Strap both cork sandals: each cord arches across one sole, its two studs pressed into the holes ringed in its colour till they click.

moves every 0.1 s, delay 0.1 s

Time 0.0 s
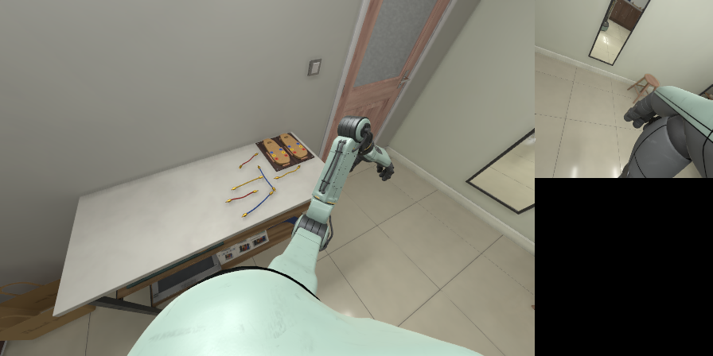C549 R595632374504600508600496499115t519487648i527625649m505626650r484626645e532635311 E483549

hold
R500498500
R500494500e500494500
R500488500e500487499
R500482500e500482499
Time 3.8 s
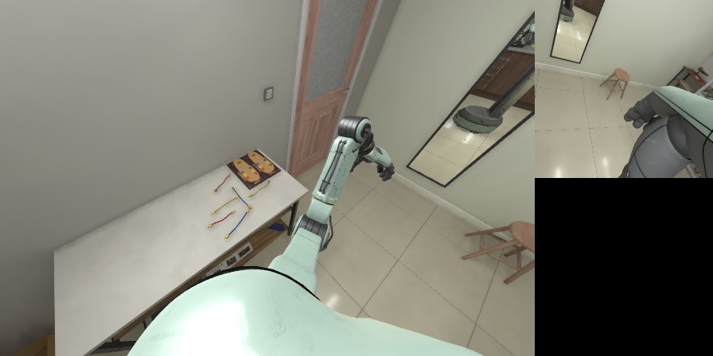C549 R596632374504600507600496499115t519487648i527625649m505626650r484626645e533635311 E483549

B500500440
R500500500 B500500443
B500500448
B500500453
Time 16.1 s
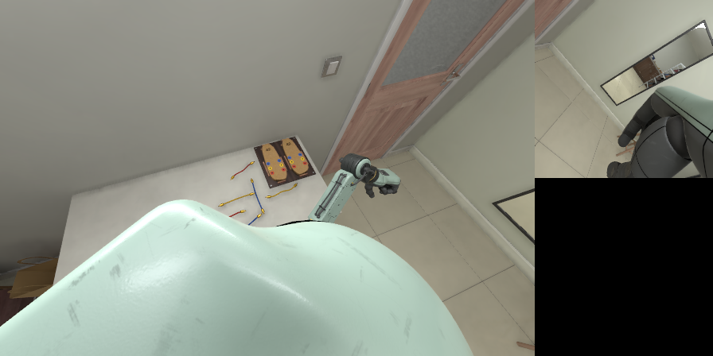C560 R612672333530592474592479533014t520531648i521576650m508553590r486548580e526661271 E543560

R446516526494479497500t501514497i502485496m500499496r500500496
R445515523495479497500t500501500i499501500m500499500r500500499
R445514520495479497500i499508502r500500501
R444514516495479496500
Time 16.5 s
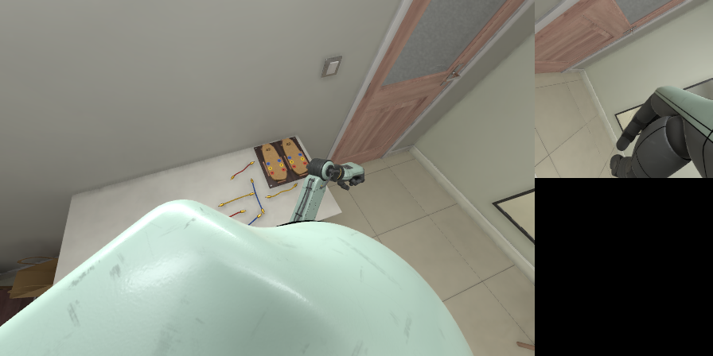C560 R588679345543587477575479563003t520539647i522571649m508552588r486548578e515664262 E543560

R444513513495479496500
R443512509494478496500
R444511505495478495500
R444511503495478495500
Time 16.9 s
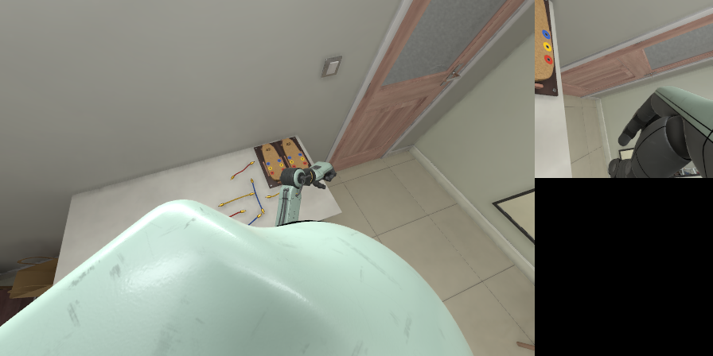C560 R563684350556581486548481585010t519535648i521577650m508552590r486548579e509666251 E543560

R445510499496478495500
R446509496496477494500
R447508492496477494500
R448507489496477494500
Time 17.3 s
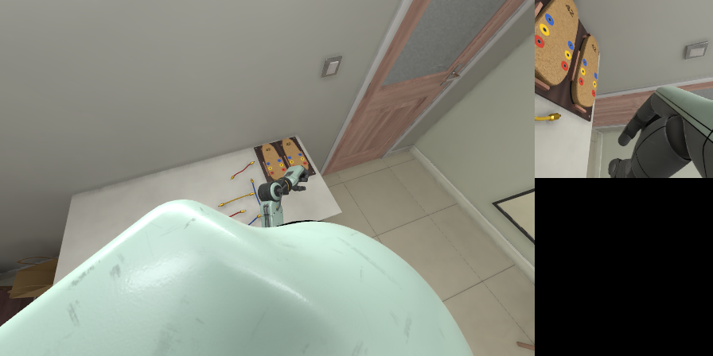C560 R539687350567574502515484598011t519535648i521577650m508552590r486548579e508666237 E543560

R450506487497477494500
R452505485497477494500
R457504483497478494500
R464503484498481494500
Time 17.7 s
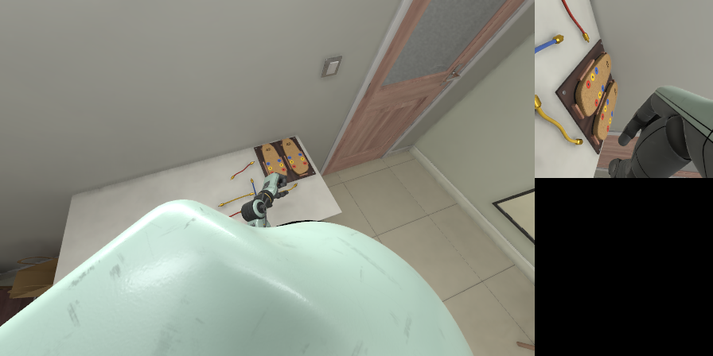C560 R517689345570567523478489597011t519535648i521577650m508552590r486548579e514664224 E543560

R474502487499486496500
R483501491499490498500
R492501496499495499500
hold
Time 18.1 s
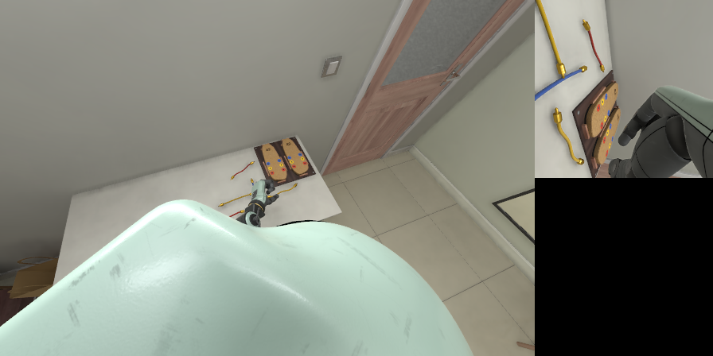C560 R506690340569563536459493591011t519535648i521577650m508552590r486548579e521662218 E543560

hold
hold
R492508492500497499500
R483517483500494498500
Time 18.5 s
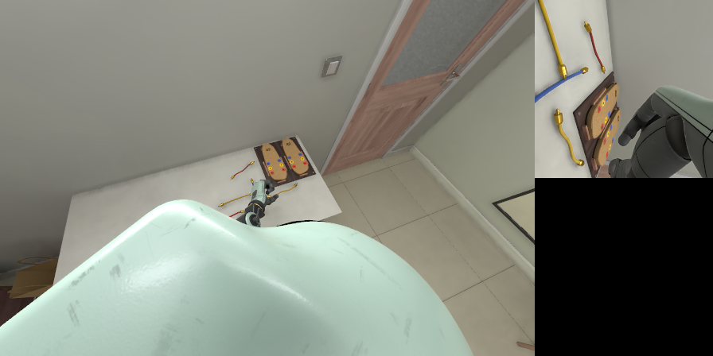C560 R506690340569563536458493591011t519535648i521578650m508552590r486548579e522662218 E543560

R477524476500491498500
R473528473500490498500
R472529472500490497500
R473529473499490497500
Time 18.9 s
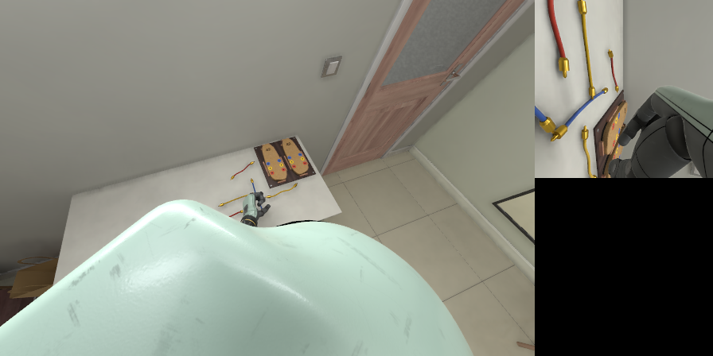C560 R495701330566560546446495584011t519535648i521578650m508552590r486548579e532659216 E543560

R476526476499491497500
R480521481499492498500
R487514487499495499500
R495506494
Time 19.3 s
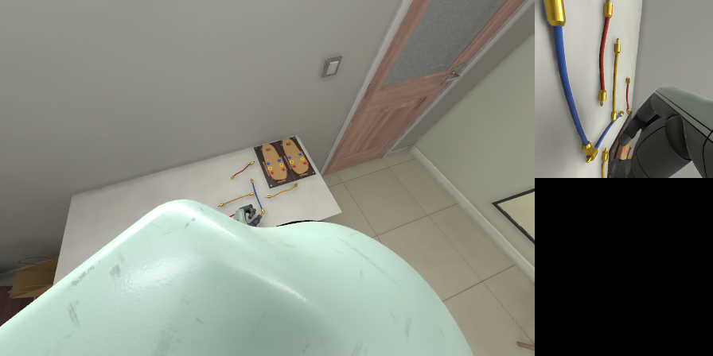C560 R485711321562557554435498576011t519535648i521578650m508552590r486548579e541658222 E543560

hold
hold
R500513501501499498500
R501524502503499497500
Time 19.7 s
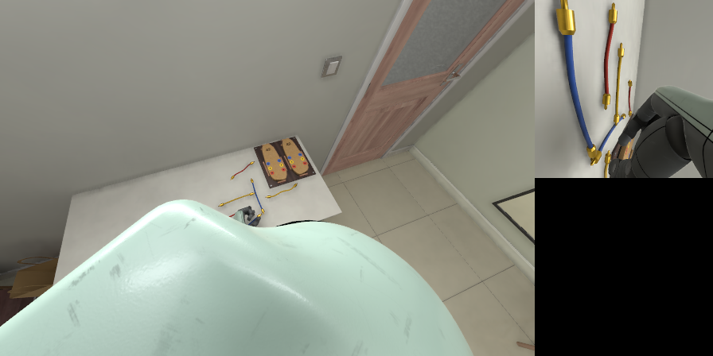C560 R484712320562557554435498576011t519535648i521578650m508552590r486548579e542658223 E543560

R502525503502500497500
R503520504
R503514504
R503509503
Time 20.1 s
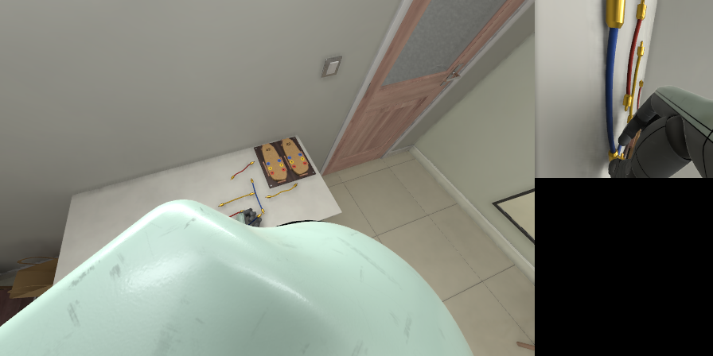C560 R485723321564554556435499576011t519535648i521578650m508552590r486548579e539659224 E543560

R502504501
hold
R501502500500500500500
Rt500502500i500497500
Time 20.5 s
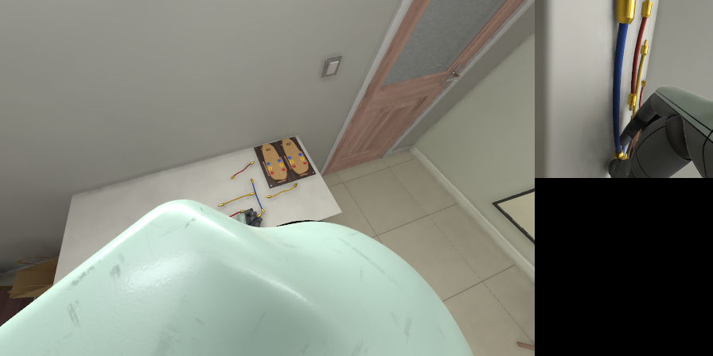C560 R486724322563554556435498576011t519535648i521578650m508552590r486548579e538659224 E543560

Rt501505500i501494500
hold
Rt500504500i501493499
Rt500504500i501492499
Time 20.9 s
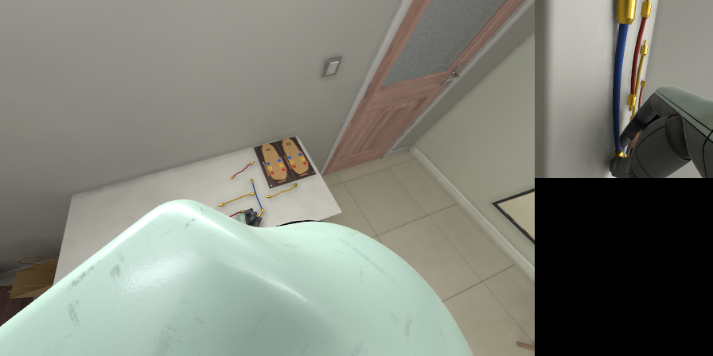C560 R486724322563553556435498576006t519539649i521575651m508552590r486548579e538659224 E543560

Rt500504500i501492499
Rt500504500i501492499
Rt501500500i501495499
Rt501508497i502487496m500500498r500500499
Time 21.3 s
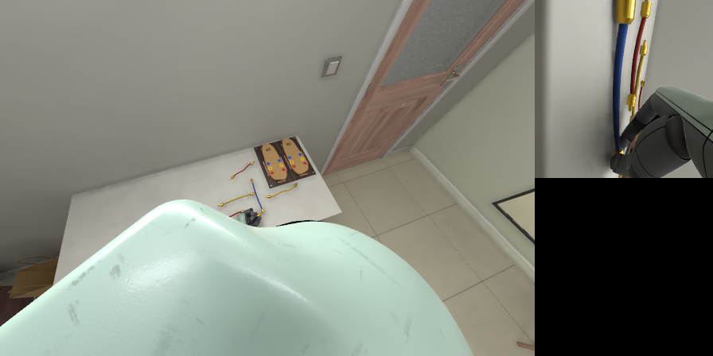C560 R486724322563553556434498576001t519542649i521573651m508552590r486548579e538659224 E543560

Rt502517494i504478492m500499496r500500496
R502501499t502523491i505473489
R502498499m500500496r500500496
R501495499m500500496r500500497
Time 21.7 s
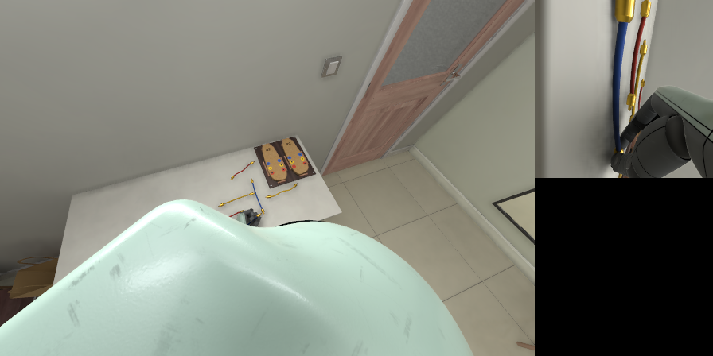C560 R486724322563553556435498576000t519544648i522571651m508551586r486549576e538659224 E543560

R500490500m500500496r500500497
R500486500t503515495i501481493m500500496r500501497
R501491500t504508498i500487496m500500496r500501497
R500497500t505509498m500500496r500501497
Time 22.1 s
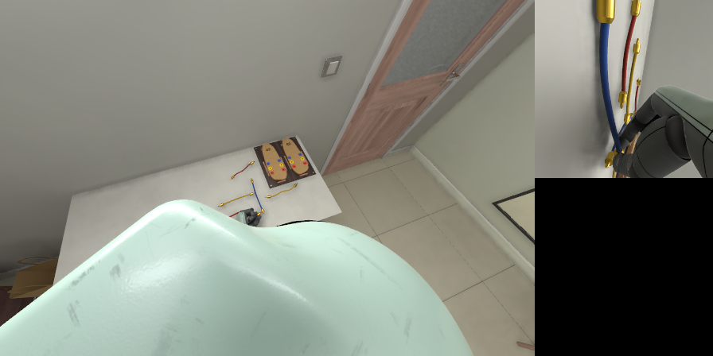C560 R486719322563554556435498576000t517544648i522571651m508552581r486549572e539659223 E543560

Ri502488496m500501497r500501497
hold
hold
Rt501512496m500502498r500501499
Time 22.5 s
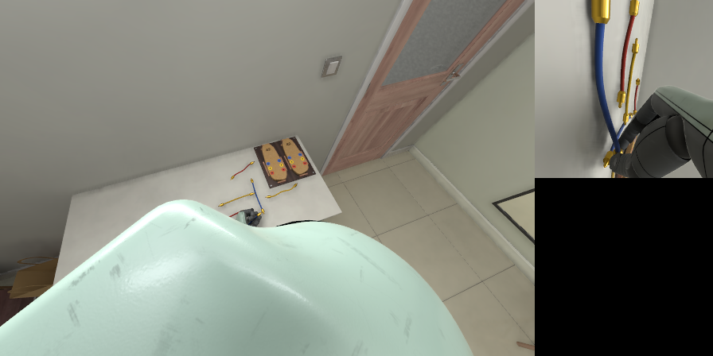C560 R486719322563554556435499576001t521541649i521570650m508553577r486550568e539659223 E543560

hold
R500496500499500501500
R499483500495501506500
R498470501491502511500
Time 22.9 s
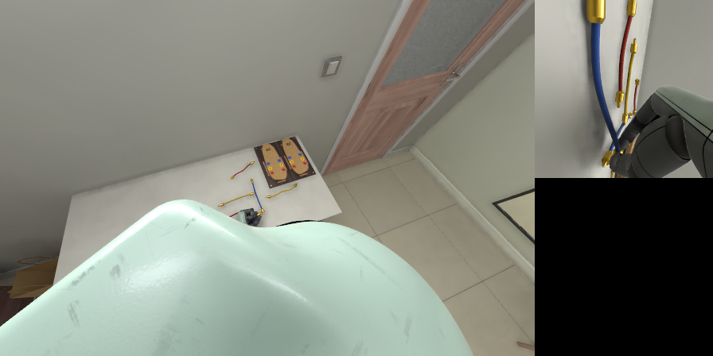C560 R486718322562556555435499576001t521542649i521570650m508554575r486551568e540659223 E543560

R498464502488503514500t501513496i502487496
R498462503487504515500t501516495i503485495
R499462504487505516500t501519494i503482494
R500463506486507517500t501521492i503480492
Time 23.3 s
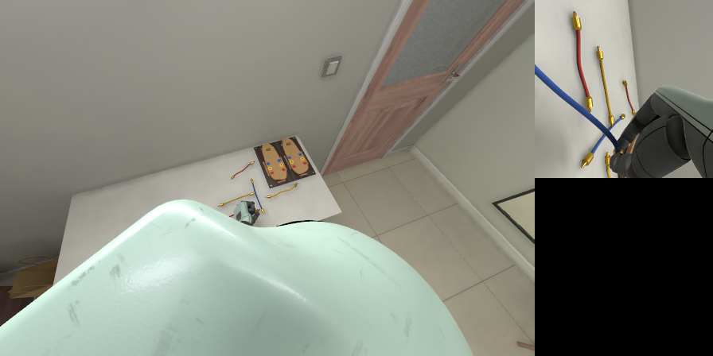C560 R484702322550577540439499579001t520542648i522570651m508554575r486551568e536658215 E543560

R500465507486508518500t502523492i504477491
R502470509487510519500t502524491i504476490
R504476512488513520500
R508481521489516519500t503524491
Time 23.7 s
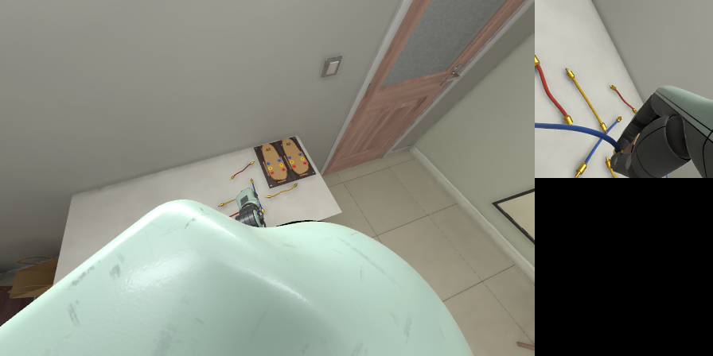C560 R484689325529594517451500587000t520543648i521570650m508554575r486551568e522661216 E543560

R514485533490520518500
R518488543491523515500
R520490548491524511500
R521492549492525508500
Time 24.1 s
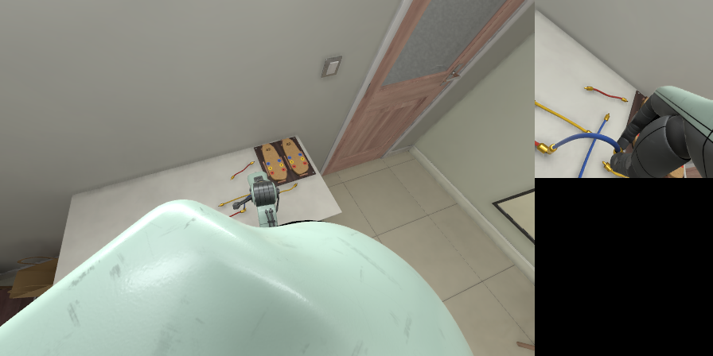C560 R490683339505600497480504598000t520543648i521570650m508554575r486551568e509666235 E543560

R521493549492525505500
R521493549492525503500
R521493549492525502500
R521495548492526503500
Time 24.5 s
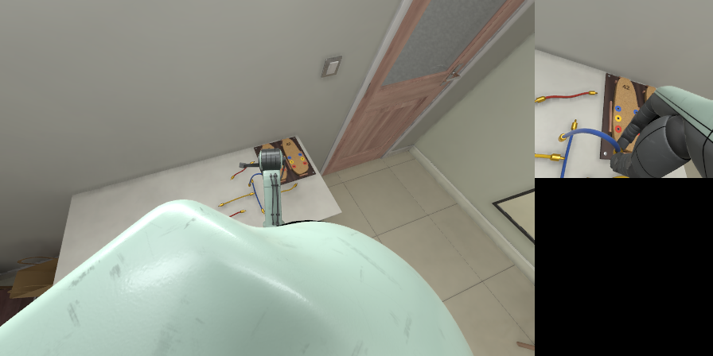C560 R499679360493598484517517597000t520543648i521570650m508554575r486551568e506664264 E543560

R521496548493526504500
R521496546494526506500
R521496543495527508500
R519498538496528509500
